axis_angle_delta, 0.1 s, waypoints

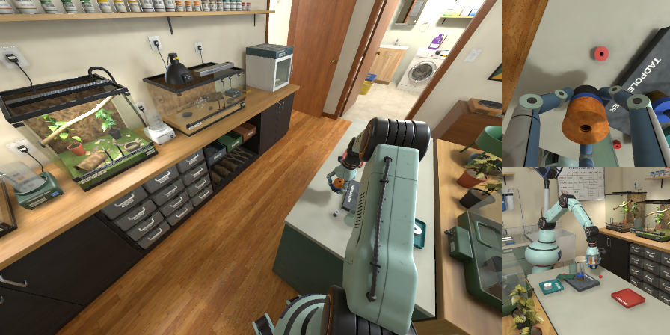R 376 -454 72, 0 1 -100, -84 -54 -1, 45, tips 0 -30 146, 26 15 146, -27 15 146. Base. Camera 48 177 738, 66 -29 -69, -41 -91 0

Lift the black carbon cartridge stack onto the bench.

position: 1.1 1.4 -4.4; rotation: 0.00 -0.15 -0.99 1.5; gripper: 3.1; thumb: 0.0 1.0 -0.3; index: -1.4 -0.8 -0.6; middle: 1.4 -0.8 -0.6
base: 0.0 0.0 0.0
